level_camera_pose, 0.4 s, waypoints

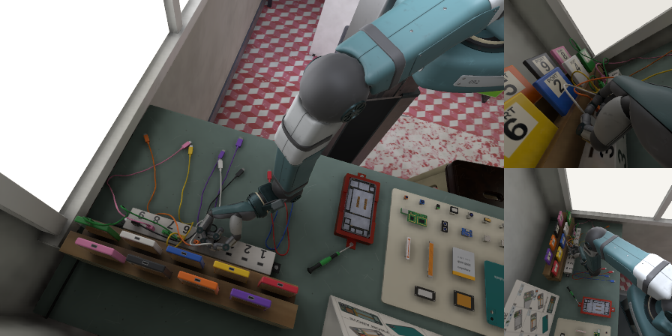R -41 740 158, -36 22 -91, -93 -1 36, 0, tips 19 38 106, 19 53 108, 6 44 69. Base. Camera 1599, 7 89 45, 100 -7 0
R490685289464522409407499536000t500500500i500500500m500500500 B500500500

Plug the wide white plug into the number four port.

R490685290465523409407499536001t499500499i501501498m500500503
